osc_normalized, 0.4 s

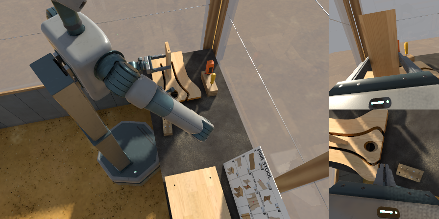R 337 -144 848, 31 11 -94, -45 -86 -25, 6. L 563 85 896, 87 -50 0, -50 -87 0, 100. Base. Camera -110 -730 2099, 29 39 -88, 75 -66 -5

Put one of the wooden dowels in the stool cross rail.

[0.324, 0.285, 0.391, 0.084, -0.355, 0.183, 1.00, 0.000, 0.000, 0.000, 0.000, 0.000, 0.000, -0.40, 0.000, 0.000, 0.000]
